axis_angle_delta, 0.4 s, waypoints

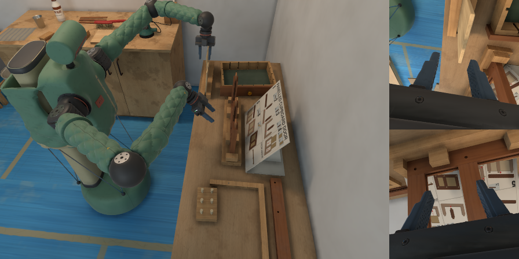R 753 -129 189, 67 -6 -74, 8 100 -1, 66. L 715 293 253, -4 -26 -96, 99 -16 1, 44. Base. Camera 721 -1030 1096, -4 66 -75, 100 3 -3

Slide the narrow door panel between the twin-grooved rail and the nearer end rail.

right position: -8.8 -4.5 7.3; rotation: 0.09 1.00 0.00 30.8
left position: 1.2 -0.4 -1.6; rotation: -0.42 0.08 0.90 6.1
base: 0.0 0.0 0.0
